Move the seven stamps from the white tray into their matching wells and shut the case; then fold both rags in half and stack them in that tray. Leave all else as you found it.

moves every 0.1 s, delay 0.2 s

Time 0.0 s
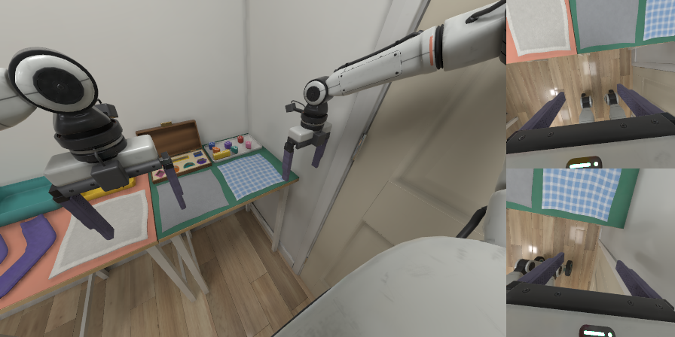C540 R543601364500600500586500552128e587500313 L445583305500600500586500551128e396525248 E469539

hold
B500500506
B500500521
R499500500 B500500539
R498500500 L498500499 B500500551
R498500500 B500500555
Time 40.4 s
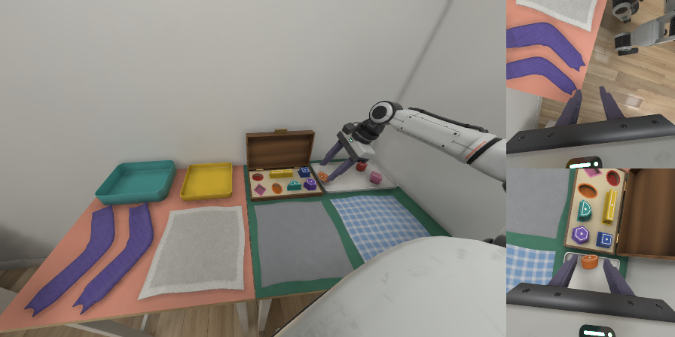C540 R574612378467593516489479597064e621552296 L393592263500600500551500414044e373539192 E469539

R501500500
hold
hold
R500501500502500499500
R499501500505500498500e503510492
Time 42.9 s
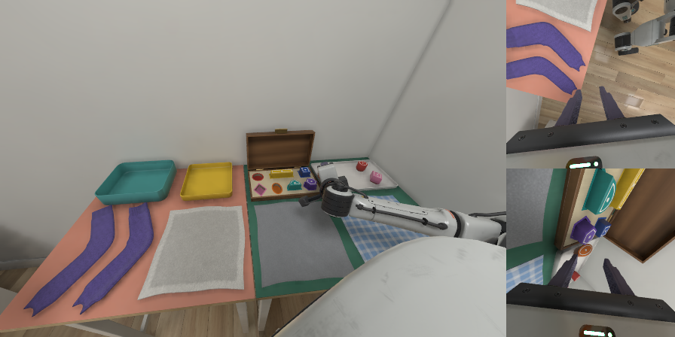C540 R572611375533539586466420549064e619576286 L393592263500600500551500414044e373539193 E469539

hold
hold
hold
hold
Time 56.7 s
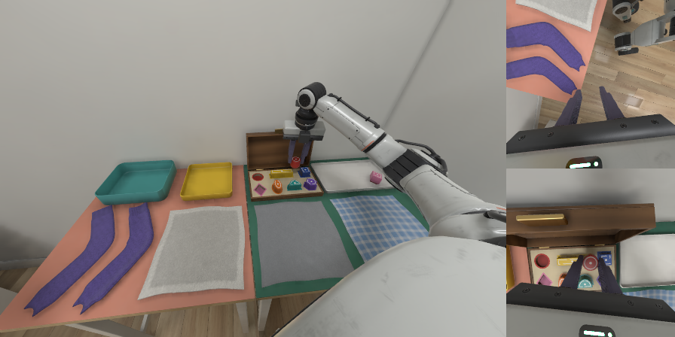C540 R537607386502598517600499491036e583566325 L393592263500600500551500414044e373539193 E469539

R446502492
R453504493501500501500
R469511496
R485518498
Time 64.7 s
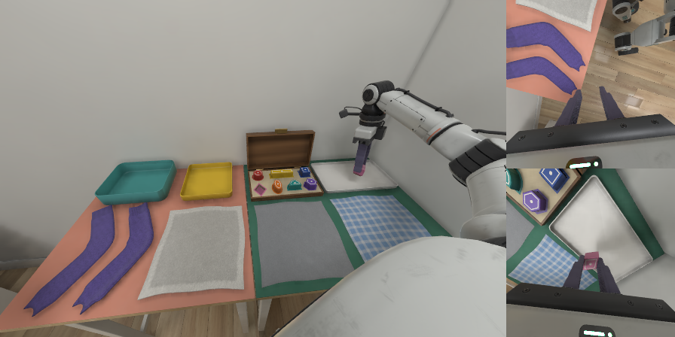C540 R596607375514598488571498570031e608554312 L393592263500600500551500414044e373539193 E469539

R438500492500501501500e481503515
R438500492e479496517
R438500492500501501500e476494518
R439500492e474492518
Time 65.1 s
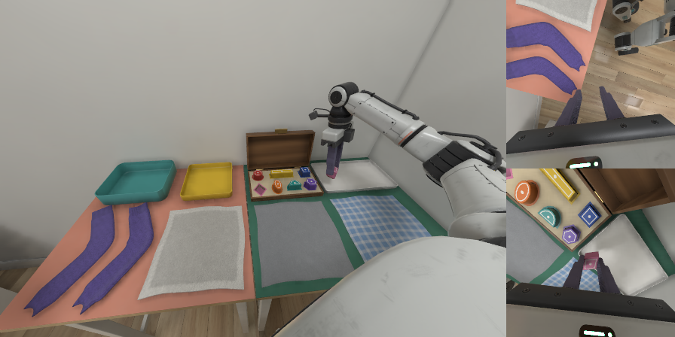C540 R569607371513598488572499570031e599556319 L393592263500600500551500414044e373539193 E469539

R439500492500501501500e471491518
R439499492e465492519
R439499493499501501500e461491518
R440500493e461489515
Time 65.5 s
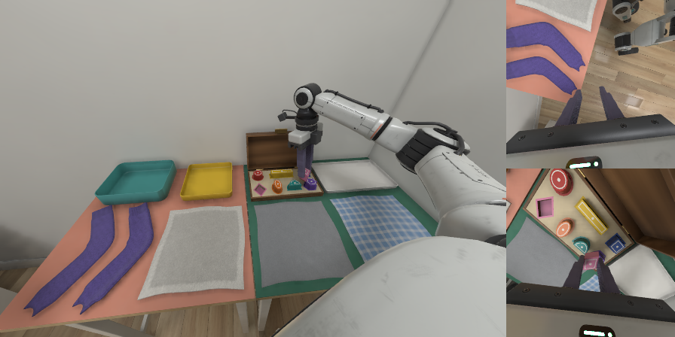C540 R542607368513598488573499569031e586552327 L393592263500600500551500414044e373539193 E469539

R443501493500501500500
R449503493501501500500
R464509495
R480515498
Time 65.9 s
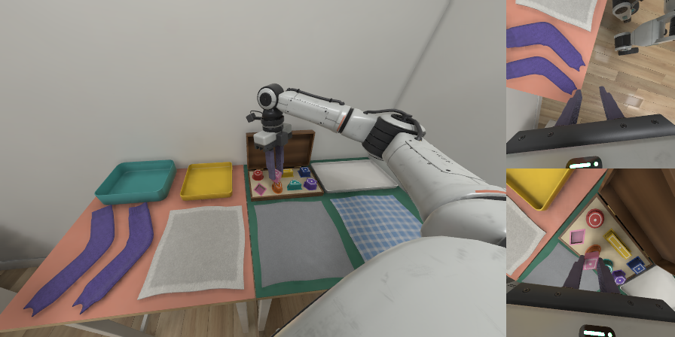C540 R516607365513598487574499568031e568550333 L393591263500600500551500414044e373539193 E469539

R492517499
R497514499
R500508500
hold
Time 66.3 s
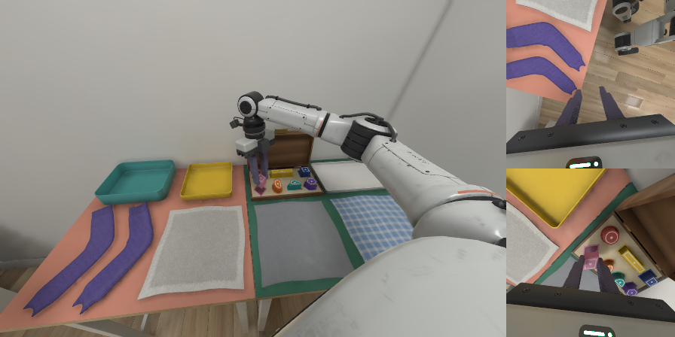C540 R508612364513598487574499567031e563552333 L393591263500600500551500414044e373539193 E469539

hold
hold
R500501500500501500500
R500503500
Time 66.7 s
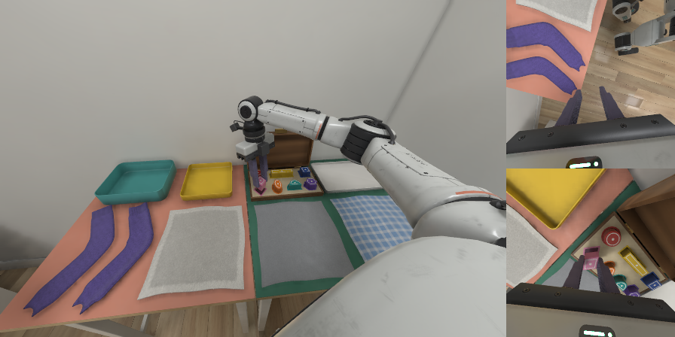C540 R508614364512598488574499567031e564553333 L393591263500600500551500414044e373539193 E469539

R500505500
R500507500
R500509500
R500510500
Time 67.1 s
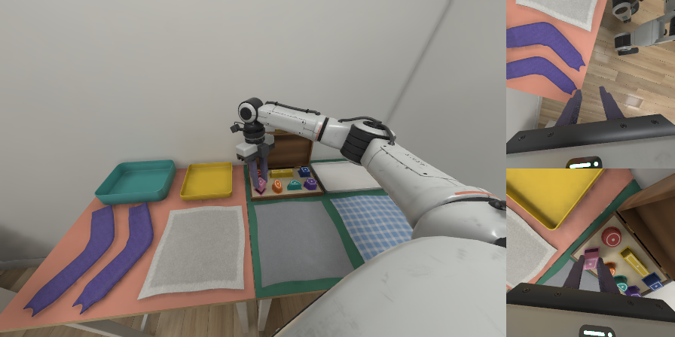C540 R508616364512598487575499567031e564554333 L393592263500600500551500414044e373539193 E469539

R500508500
R500505500
hold
hold
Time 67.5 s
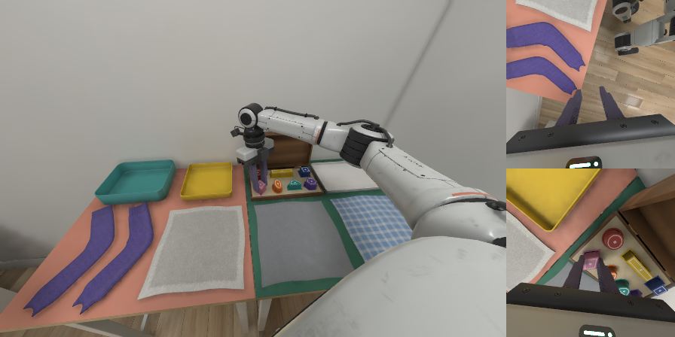C540 R508620364512598488574499567031e564555333 L393591263500600500551500414044e373539193 E469539

R500500500
hold
R500500500500500500510
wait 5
R500499500
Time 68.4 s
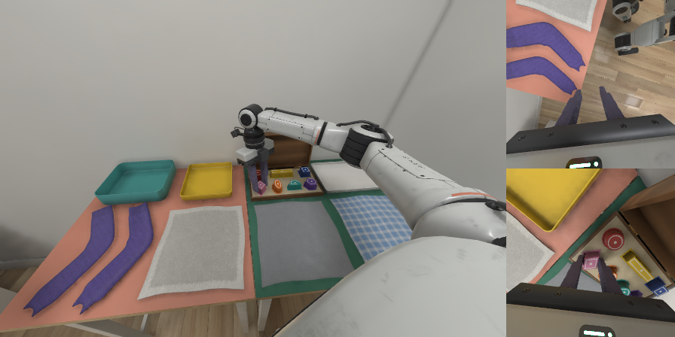C540 R508620364512598488574499567041e564555333 L393591263500600500551500414044e373539193 E469539

R500491500
R500483500
R501479500501501500500
R503477500502503500500e507488500
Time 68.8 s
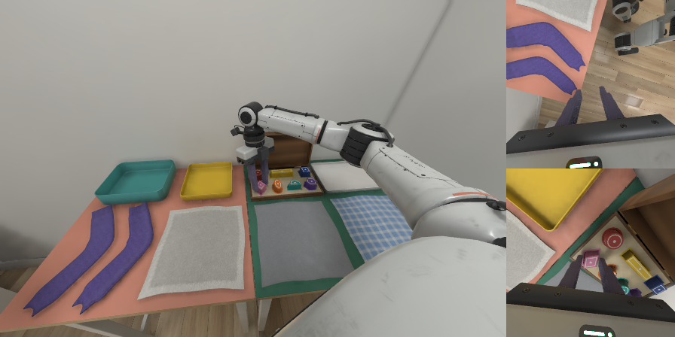C540 R508616364512598488575499567041e564554333 L393591263500600500551500414044e373539193 E469539

R510475501504507501500e516487499
R516473504508512502500
R521467515511517503500
R523461528513519504500
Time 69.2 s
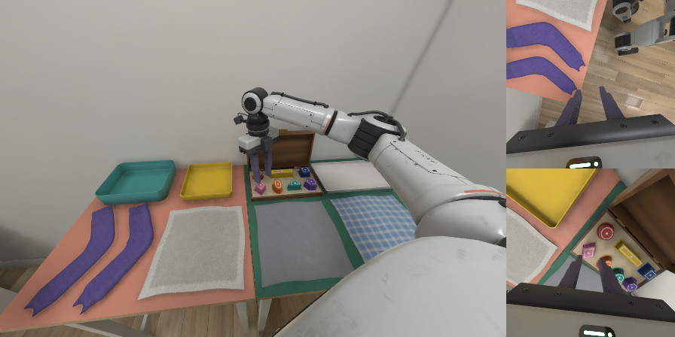C540 R512606364510599494581496558041e571549332 L393592263500600500551500414044e373539193 E469539

R523462537512519505500
R520464542512518506500
R518466546511517506500
R516468548510515506531
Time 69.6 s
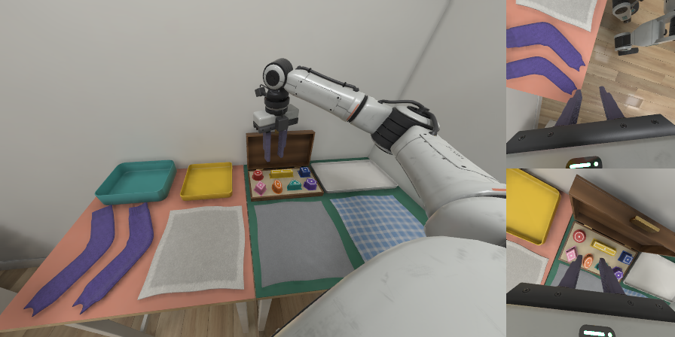C540 R521591377503600509593494535041e578545331 L393592263500600500551500414044e373539193 E469539

R511476542508511505500
R507483534507508504500
R504489526505505502500
R503492519503504501500
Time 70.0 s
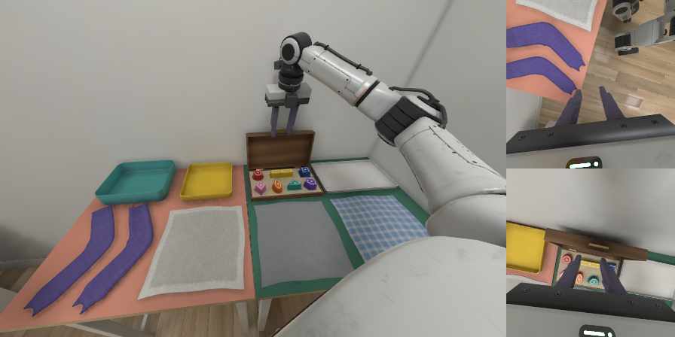C540 R527578397498597523599499513068e577539331 L393592263500600500551500414044e373539192 E469539

R501496511502502501500
R501498505
hold
hold
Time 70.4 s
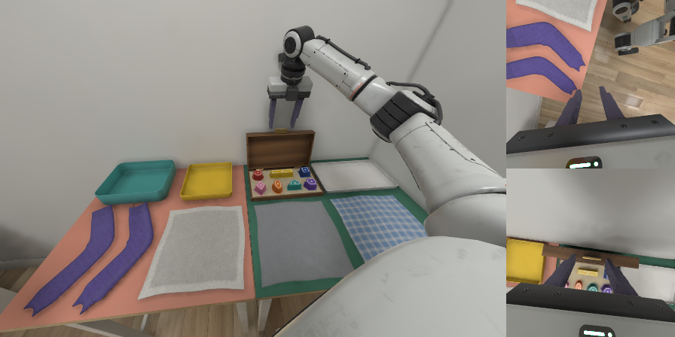C540 R528576403497597525600501510072e574538332 L393592263500600500551500414044e373539193 E469539

hold
R500505501e502500499
R501509502e503501499
R501511503e503502499
R501511503e501503500
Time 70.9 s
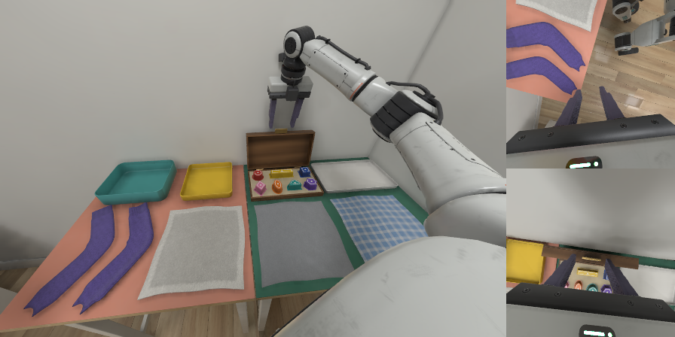C540 R528577403497597525599500510072e575538331 L393592263500600500551500414044e373539193 E469539

R501508502501500499500
R500503501
R500501501
hold
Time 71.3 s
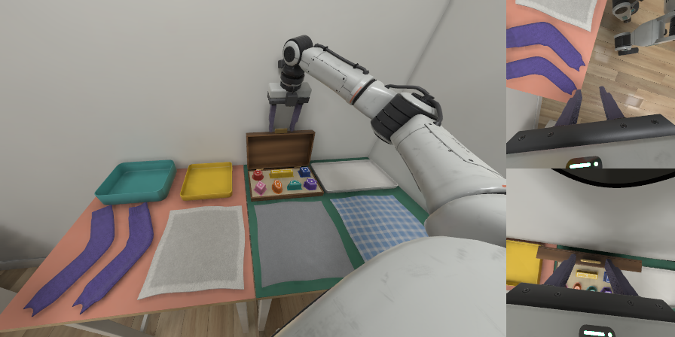C540 R529581404498596526599500510072e575539331 L393592263500600500551500414044e373539193 E469539

R500500500500500500474
hold
hold
hold
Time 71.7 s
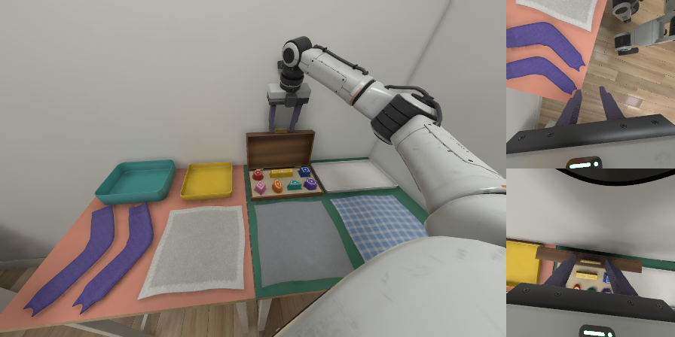C540 R529581404498596526599499510072e575539331 L393591263500600500551500414044e373539193 E469539

hold
hold
R500500497
R501499493
R502498484
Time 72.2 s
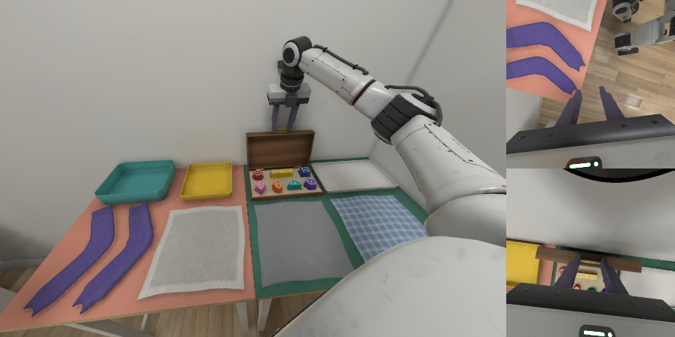C540 R529581404498596526600499510050e575539331 L393591263500600500551500414044e373539193 E469539

R503498474500500500500
R503500466
R504504460500500500500
R505509457501500500500
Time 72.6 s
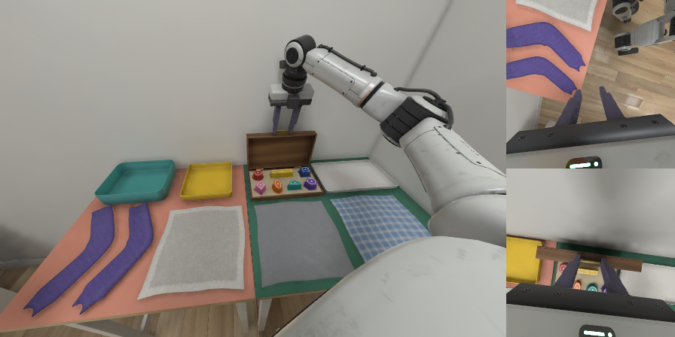C540 R530580396497596528600500510050e584541328 L393591263500600500551500414044e373539193 E469539

R505513458
R505518460500500500500
R504523462
R504527464500500500500
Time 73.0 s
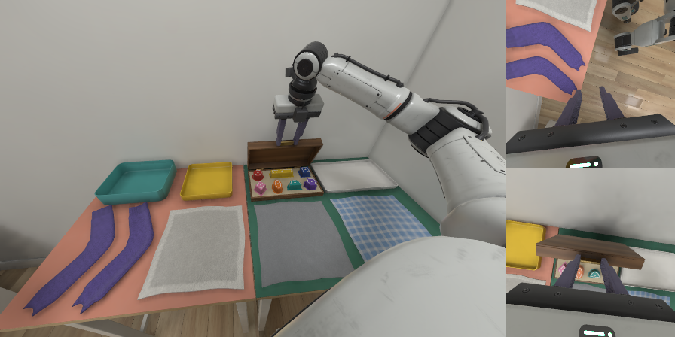C540 R531583380497595530600500510050e594543324 L393592263500600500551500414044e373539193 E469539

R504530468500500500500
R504533472500500500500
R503534476500500500500
R503533482501500500500
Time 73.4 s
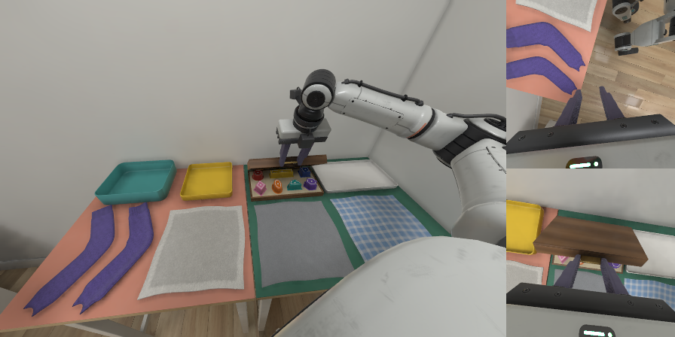C540 R533596363497595532600500510050e605546316 L393592263500600500551500414044e373539193 E469539

R502530487
R502526491500500500500
R502522494e502499498
R501518496500500500500
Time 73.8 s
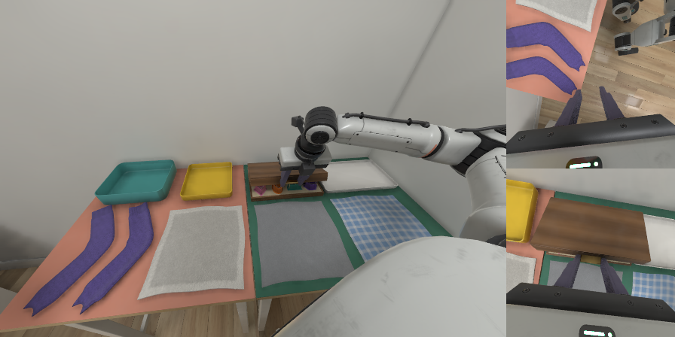C540 R533608355497594534599500510050e608548313 L393591263500600500551500414044e373539193 E469539

R501513498
R501509499
R501505500
R501503500
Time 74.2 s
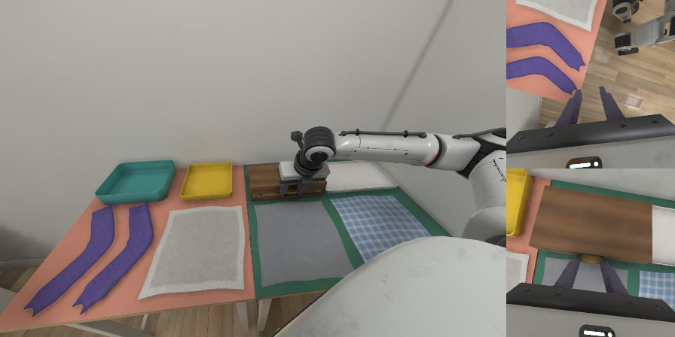C540 R534617353496594534599500510050e609549312 L393592263500600500551500414044e373539193 E469539

R501503500
R501503500
R501503500
R501503500
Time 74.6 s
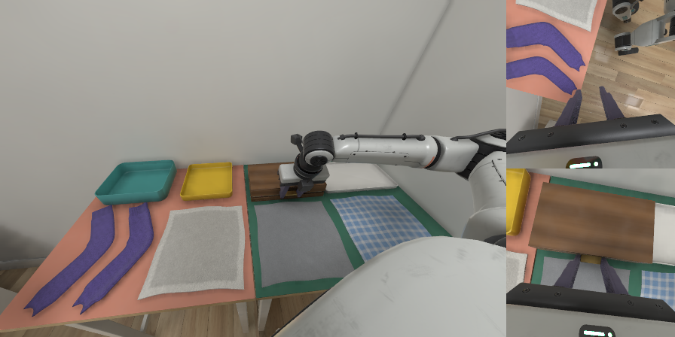C540 R534618353496594534599500510050e609549312 L393592263500600500551500414044e373539193 E469539

R501503500
R501503500
R501503500
R501503500
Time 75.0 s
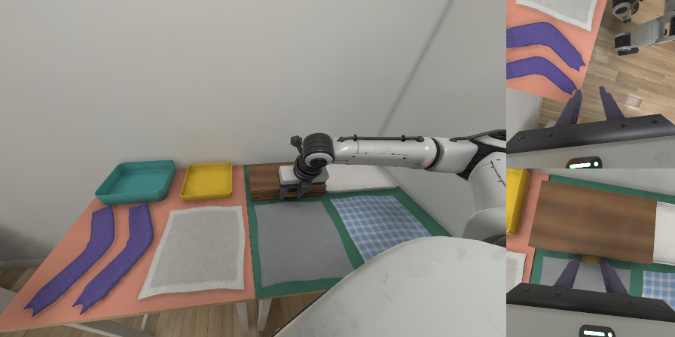C540 R534619353496594534599500510050e609549312 L393592263500600500551500414044e373539192 E469539

R501503500
hold
R501503500
hold
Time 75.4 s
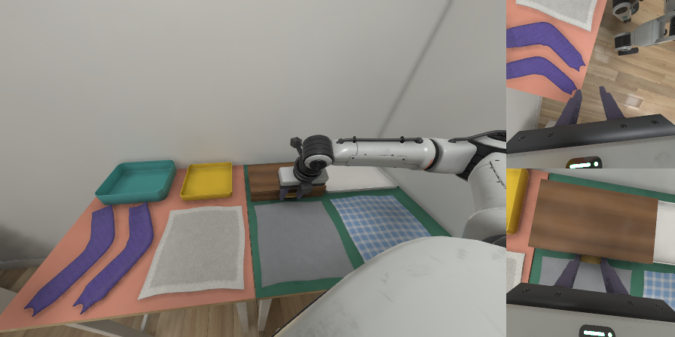C540 R534620353496594534599500510050e609550312 L393592263500600500551500414044e373539193 E469539

hold
R500500500500500500500
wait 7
R500500500500500500516
hold
hold
hold
hold
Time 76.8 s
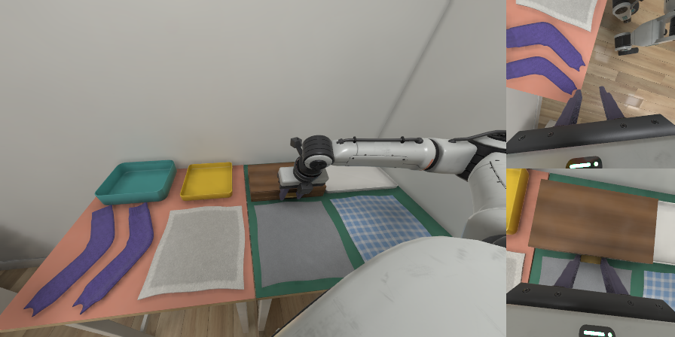C540 R534620353496594534599500510050e609549312 L393592263500600500551500414044e373539193 E469539

hold
R500498500
R501489498
R501479495
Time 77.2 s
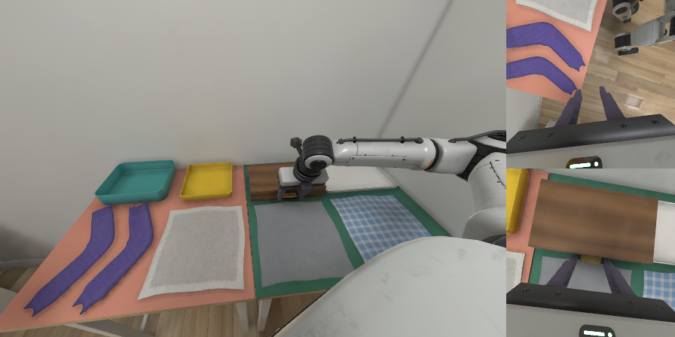C540 R534620353496594534599500510066e609549312 L393592263500600500551500414044e373539193 E469539

R499471493500501499500
R494470492500503499478
R481479490501506499500
R469490488501510499500
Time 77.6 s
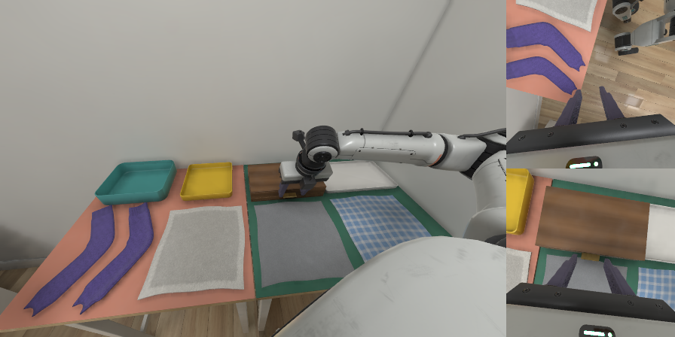C540 R533610350497594535600500509066e608548312 L393592263500600500551500414044e373539193 E469539

R457497486501514499500
R451498484502516499500e432509537 L502501502
R448499482502517499500e425502531 L510503506503497498500
R448498482502517499500e424489523 L521506511506494495500
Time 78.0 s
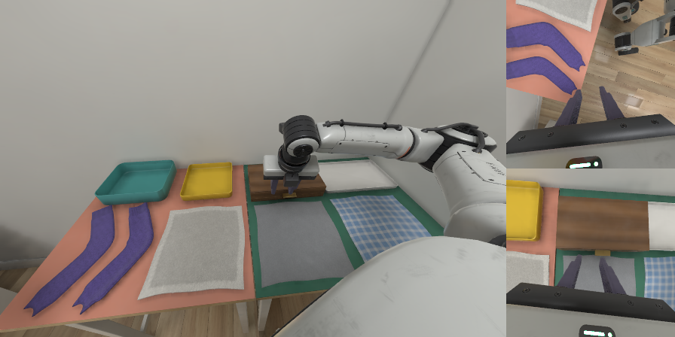C540 R518606345504593536600499492044e586552327 L393592263500600500551500414044e373539193 E469539

R447499481502517500500e427476515 L535511519508491492500
R447498482503517500500e427467506 L547515526511488490500e500504505
R448498482503516500500e428466497 L552516529512487488500e500509508
R448498482502516500500e432470489 L553515530512486487500
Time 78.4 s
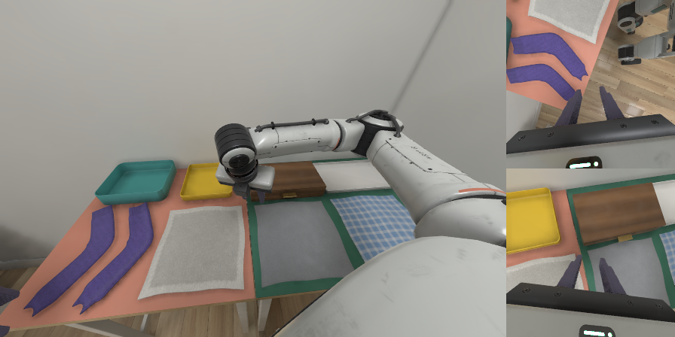C540 R496605337515592537594498466044e553543334 L405595270508599510560503420044e373540195 E469539

R450499482502516501500e436474482 L551514529511487487500
R456499484502514501500e446479479 L545512525510489487500
R469499489502509501500e463484482 L532508518507492490500
R482499494501505501500 L519505510504495494500
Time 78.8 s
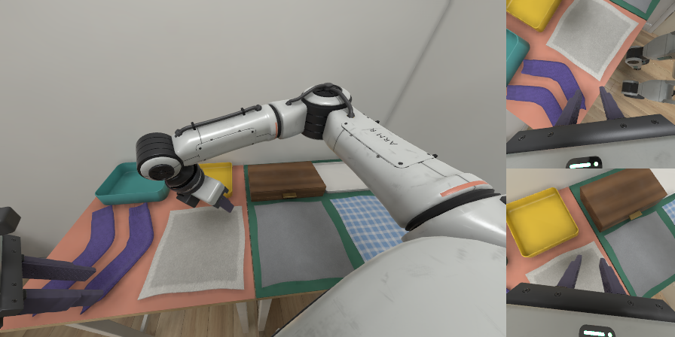C540 R474605330526590535583498444044e525531327 L428602282522593528575503434044e373546200 E469539

R492500498 L509502505
hold
hold
hold
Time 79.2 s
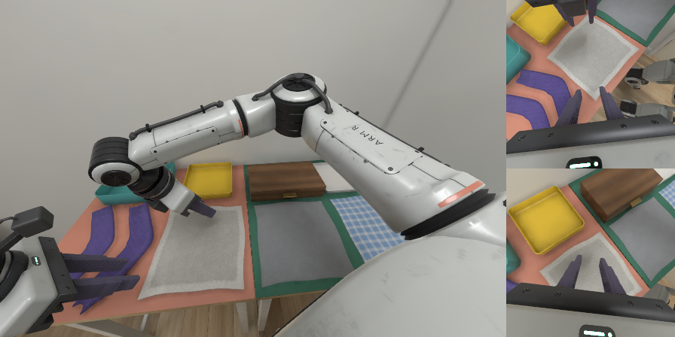C540 R467604327528590534579499438044e519530324 L435604286527590534579500439044e373547202 E469539

hold
B500500499
B500500494
B500500484
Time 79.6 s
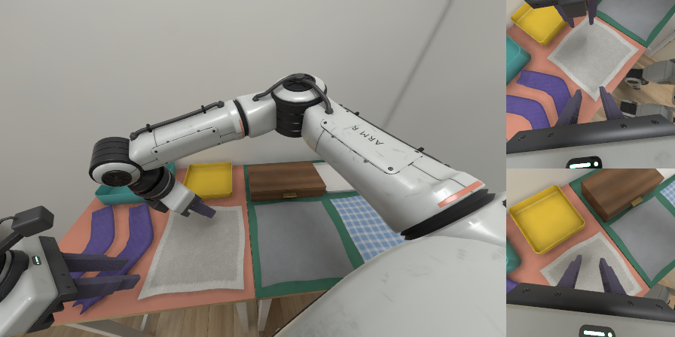C540 R467605327527590534579500439044e519530325 L435604286527590535579500439044e373547202 E469539

R500500500 B500500473
R501500500 B500500462
B500500453
L501500501 B500500445
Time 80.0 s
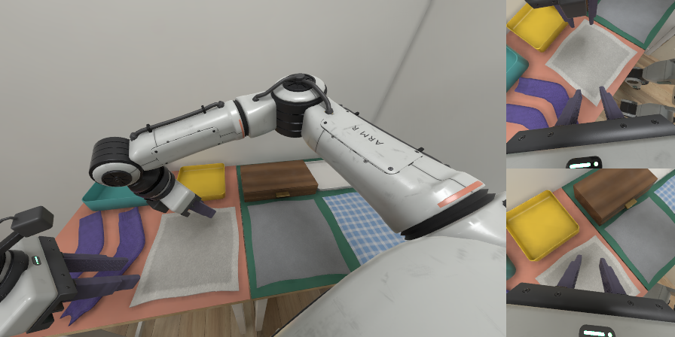C540 R467605327527590534579500439044e519530325 L435604286527590535579500439044e373547202 E469539

B500500437
R501500500 B500500431
B500500427
B500500424
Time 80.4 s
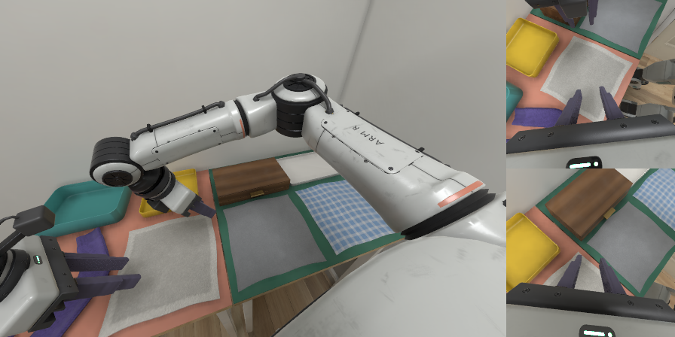C540 R467605327527590534579500439044e520530325 L435604286527590534579500439044e373547202 E469539

B500500422
B500500421
B500500423
B500500426
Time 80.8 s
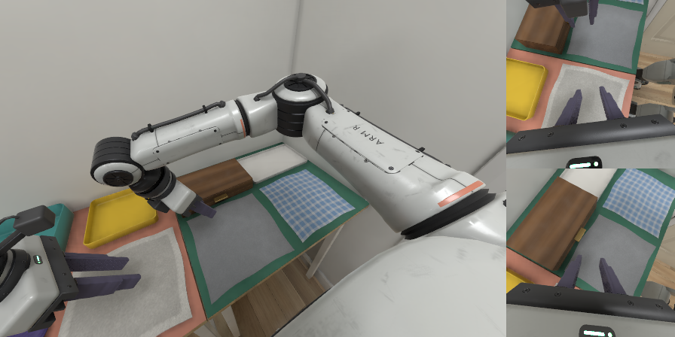C540 R467605327527590534579500439044e520530325 L435604286527590534579500439044e373547202 E469539

R500500500 B500500430
B500500436
B500500444
B500500452
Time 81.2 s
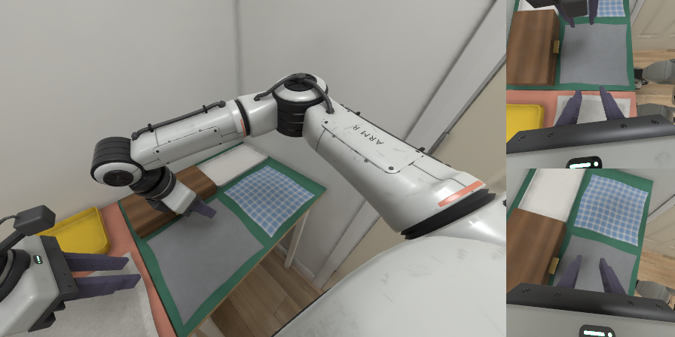C540 R467605327527590534579500439044e520530325 L435604286527590534579500439044e373547202 E469539

R499500500 B500500461
B500500471
L499500499 B500500481
R499500499
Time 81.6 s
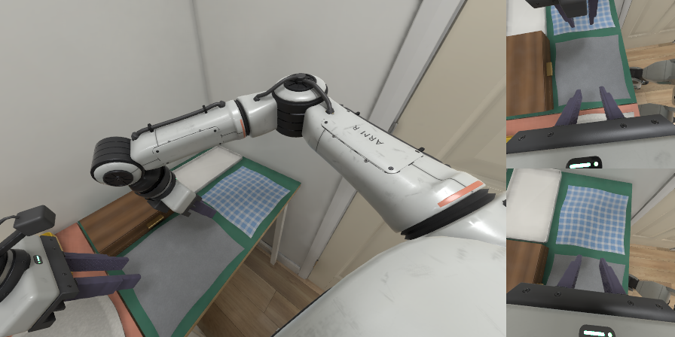C540 R467605327527590534579500439044e519530325 L435604286527590534579500439044e373547202 E469539

hold
hold
hold
hold
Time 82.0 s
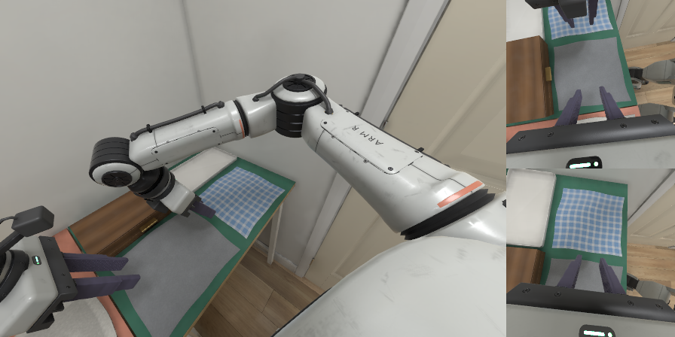C540 R467605327527590534579500439044e519530325 L435604286527590535579500439044e373547202 E469539

E507503
E528513
E554524
E571532
E566530
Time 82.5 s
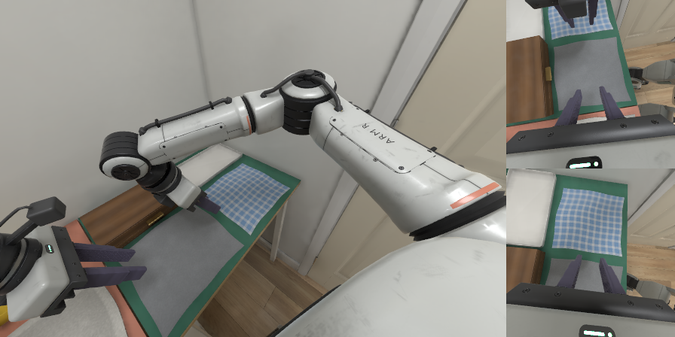C541 R473604329529590533575500434044e525529323 L438603290529590533575500434044e372547210 E473541

E543520
hold
hold
hold
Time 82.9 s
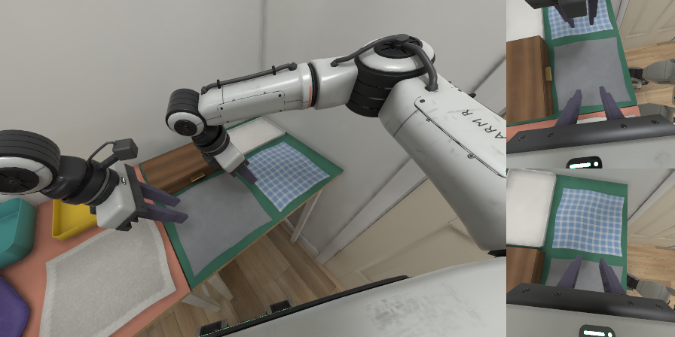C548 R499602334537590524555500417044e548527315 L456601305536590524556500417044e371545244 E488548

hold
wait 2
R499507500 L499508499
R498516499 L498517499
R496526499500499500500 L497526498
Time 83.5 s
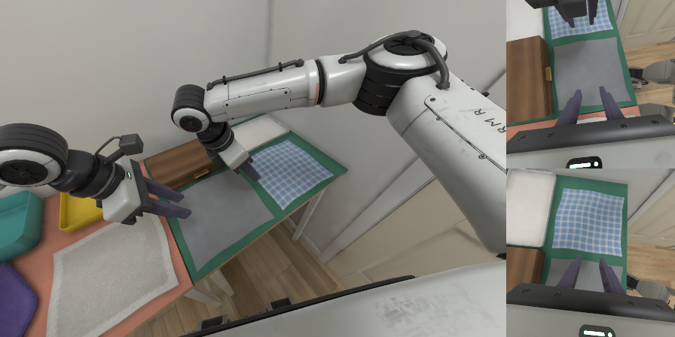C548 R500602334537590524555500416044e549528314 L456601305537590524555500417044e371545245 E488548

R495531499 L496532498
R496532499 L496534498
R497529499 L497530499
R499522499 L498522499500499500500
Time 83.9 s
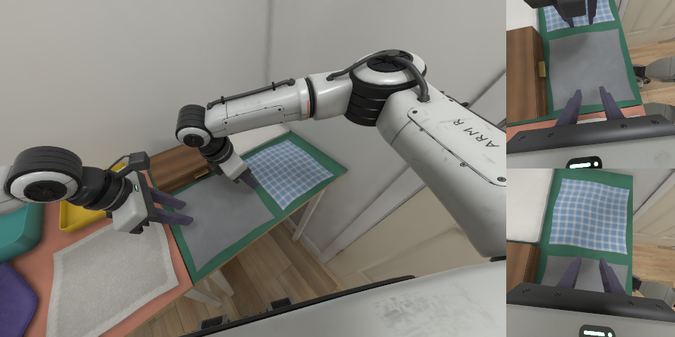C548 R498614333537590524555499417044e546535315 L455613304537590524555500417044e370550243 E488548

R500513500 L499514500
R499508500 L500508500
R499506500e500500500 L501505500
R500503500e500499500 L500503500
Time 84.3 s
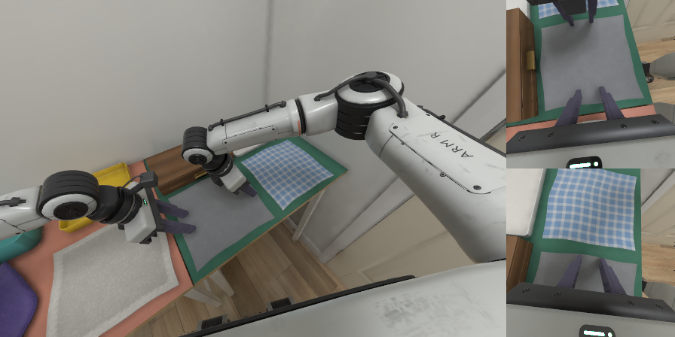C548 R498621333537590524555500417044e545539315 L454622304537590524556500417044e371553242 E488548

Re500498500 Le499499500
hold
L500502500500500500500
hold
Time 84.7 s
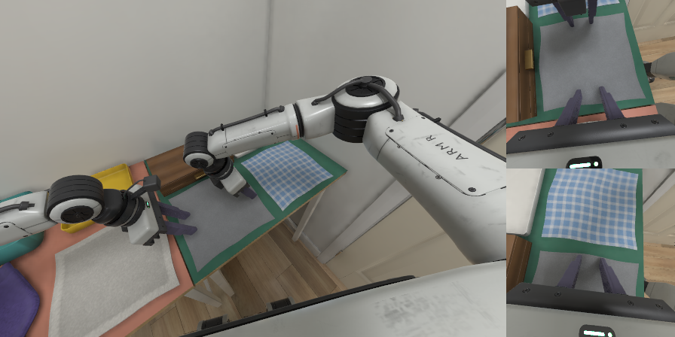C548 R498623333537590524555500417044e544539315 L454623304537590524556500417044e371553243 E488548

hold
R500503500 L500503500
R500503500500500500490 L500504500500500500490
R500504500500500500490 L500504500500500500490
R500504500500500500490 L500504500499500500490
L499504500499500501490
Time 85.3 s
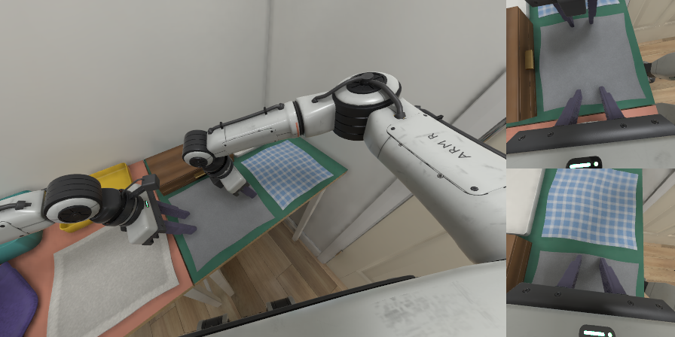C548 R498623333537590524555500417044e544539315 L454623304537590525556500417041e370553242 E488548

R500504501500500501490 L500504500500500501490
R500504501500500501490 L500504500500500500490
R500504501500500501490
R500504501500500500490
